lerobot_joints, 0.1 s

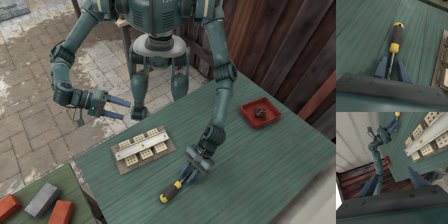R joints 52 34 -43 83 111 -74 -153, 515 -71 205, -5 90 -44, 2 -44 -90, 80. L joints 49 20 -37 52 -118 54 -37, 678 178 19, 49 -44 -76, -67 -74 -1, 28. Torso joints 426. Base. Camera 964 131 837, -59 -5 -81, -8 100 0
{"right_j1.pos": 51.5, "right_j2.pos": 34.1, "right_j3.pos": -43.0, "right_j4.pos": 82.7, "right_j5.pos": 111.2, "right_j6.pos": -74.0, "right_j7.pos": -152.8, "right_grip.pos": 73, "left_j1.pos": 48.7, "left_j2.pos": 20.3, "left_j3.pos": -37.1, "left_j4.pos": 51.6, "left_j5.pos": -117.6, "left_j6.pos": 53.7, "left_j7.pos": -37.0, "left_grip.pos": 25, "t1.pos": 425.8, "forward.pos": 0.0, "left.pos": 0.0, "turn_left.pos": 0.0}

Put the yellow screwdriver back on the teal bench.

{"right_j1.pos": 51.5, "right_j2.pos": 34.1, "right_j3.pos": -43.0, "right_j4.pos": 82.8, "right_j5.pos": 111.2, "right_j6.pos": -74.0, "right_j7.pos": -152.7, "right_grip.pos": 73, "left_j1.pos": 49.5, "left_j2.pos": 22.1, "left_j3.pos": -37.4, "left_j4.pos": 56.1, "left_j5.pos": -118.1, "left_j6.pos": 56.5, "left_j7.pos": -33.4, "left_grip.pos": 61, "t1.pos": 425.8, "forward.pos": 0.0, "left.pos": 0.0, "turn_left.pos": 0.0}
